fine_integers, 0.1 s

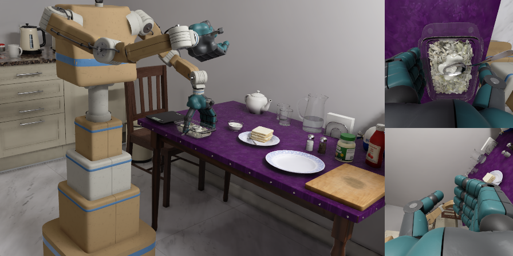R 610 181 563, -30 95 -11, 40 2 -92, 26, tips 0 -28 180, 43 24 184, 14 24 184, -14 24 184, -43 24 184. L 256 465 49, 7 0 -100, 1 -100 0, 140, tips 0 90 181, 43 -76 184, 14 -76 184, -14 -76 184, -43 -76 184. Camera 1826 -1061 765, -69 65 -32, 67 74 6
61009,18088,56277,-15763,-5789,-733,2614,0,-2764,18049,4273,2430,18359,1425,2430,18359,-1424,2431,18359,-4273,2430,18359,25580,46500,4919,-31357,-196,-1032,14019,0,9026,18066,4273,-7573,18394,1424,-7575,18393,-1424,-7572,18394,-4273,-7570,18394

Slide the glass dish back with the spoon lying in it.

61010,18095,56276,-15763,-5790,-733,2583,0,-2770,18029,4273,2435,18346,1424,2435,18346,-1424,2546,18362,-4273,2435,18346,25568,46507,4852,-31386,-192,-1049,12603,0,8376,18216,4273,-7323,18444,1424,-7325,18443,-1424,-7322,18444,-4273,-7320,18444
